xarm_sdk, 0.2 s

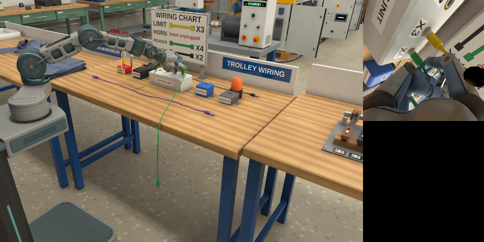R 844 -200 977, 84 -20 -50, 48 -12 87, 0, tips 0 22 128, 18 0 158, 0 -18 95, -18 0 158. Base. Camera -477 -1098 1468, 73 50 -46, 57 -82 0
arm.set_servo_cartesian([843.5, -199.8, 976.7, 119.9, -0.3, 76.8])
arm.set_gripper_position(0)
arm.move_thumb(0.0, 22.4, 127.5)
arm.move_index(17.8, 0.0, 157.5)
arm.move_middle(0.0, -17.9, 95.3)
arm.move_ring(-17.8, 0.0, 157.8)
base.move(0.0, 0.0, 0.0)

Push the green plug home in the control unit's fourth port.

arm.set_servo_cartesian([843.5, -199.9, 976.8, 119.9, -0.2, 76.8])
arm.move_thumb(0.0, 28.9, 120.5)
arm.move_index(17.7, 0.0, 157.2)
arm.move_middle(0.0, -23.5, 97.1)
arm.move_ring(-18.6, 0.0, 157.8)
